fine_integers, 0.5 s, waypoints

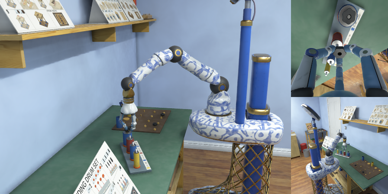R 530 306 159, 0 -1 -100, -95 -31 1, 23, tips 0 -19 146, 17 10 146, -17 10 146. Base. Camera 43 1728 772, 26 -93 -28, -97 -26 -3
52987,30625,15900,25369,-18389,17,2303,0,-1904,14569,1713,966,14565,-1739,955,14553,0,0,0

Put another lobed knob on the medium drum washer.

52868,31799,15096,25539,-18349,28,810,0,-263,13772,-387,-330,13267,208,-139,13411,0,-3,-1
